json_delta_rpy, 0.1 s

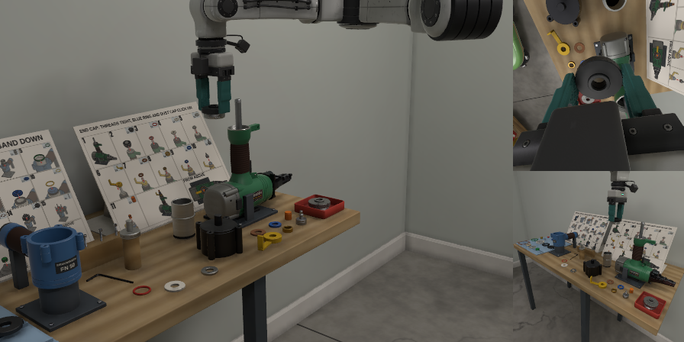R 836 203 315, 0 0 -100, 98 21 0, 57. Camera -342 912 555, 79 -55 -28, -58 -81 -3

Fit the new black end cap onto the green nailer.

{"arm": {"position": {"x": 11.0, "y": -17.7, "z": 8.8}, "rotation": {"roll": 0.1, "pitch": 0.1, "yaw": 3.4}, "grip": 0.50}}
